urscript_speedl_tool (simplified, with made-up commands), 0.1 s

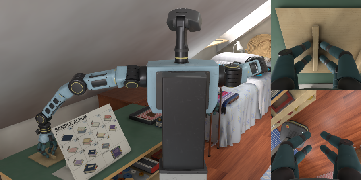R 454 709 1802, 0 100 0, 94 0 35, 20, tips 19 -18 131, 19 18 131, -19 18 131, -19 -18 131. L -517 829 1539, 0 100 0, 64 0 77, 19, tips 19 17 130, 19 -18 131, -19 -18 131, -19 17 131. Base. Camera 850, -1 29 96, 100 3 0

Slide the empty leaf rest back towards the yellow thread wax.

right: speedl(in_tool([0.000, 0.000, 0.000, 0.00, 0.00, 0.00]), a=5)
right: rq_move(209)
right: set_thumb([0.000, 0.000, 0.000])
right: set_index([0.000, 0.000, 0.000])
right: set_middle([0.000, 0.000, 0.000])
right: set_ring([0.000, 0.000, 0.000])
left: speedl(in_tool([0.000, 0.000, 0.000, 0.00, 0.00, 0.00]), a=5)
left: rq_move(185)
left: set_thumb([0.000, 0.000, 0.000])
left: set_index([0.000, 0.000, 0.000])
left: set_middle([0.000, 0.000, 0.000])
left: set_ring([0.000, 0.000, 0.000])
set_base([0.000, 0.000, 0.00])
